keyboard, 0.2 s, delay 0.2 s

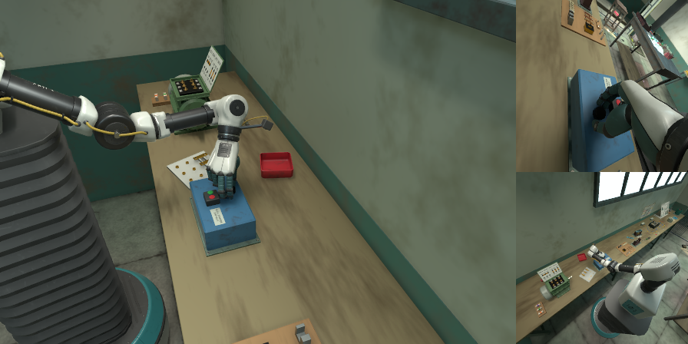R -85 652 787, 0 100 0, -23 0 -97, 31, tips 15 24 124, 24 70 126, 7 70 126, -10 40 66, -22 39 60. Base. Camera 747, -1 60 80, 100 1 0

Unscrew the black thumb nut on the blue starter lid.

> q5 x22 thumb 0 2 0 index 0 -3 0 middle 0 -3 0
